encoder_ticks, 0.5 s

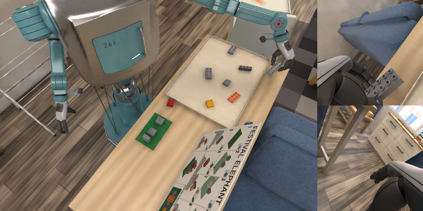R joints -56 -12 19 118 -8 -22 31, 90 -346 695, 0 0 -100, 77 -64 0, 96, tips 15 -12 123, 21 106 124, 4 106 125. L joints 13 56 14 56 68 -54 -30, 424 676 842, -1 0 -100, -98 -19 1, 26, tips 15 -25 124, 23 -66 125, 6 -66 125. Torso joints 332. Base. Camera 754 -171 1658, -46 24 -86, 50 87 -3
1415,1912,2263,3388,1953,1799,2399,96,15,-12,123,21,106,124,4,106,125,2194,2683,2205,2688,2817,1435,1711,26,15,-25,124,23,-66,125,6,-66,125,332,0,0,2048

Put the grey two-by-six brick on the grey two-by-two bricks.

1415,1912,2263,3388,1953,1799,2399,96,15,-12,123,21,106,124,4,106,125,2001,2694,2291,3012,2859,1355,1762,11,18,-55,114,22,-51,120,5,-52,119,332,0,0,2048
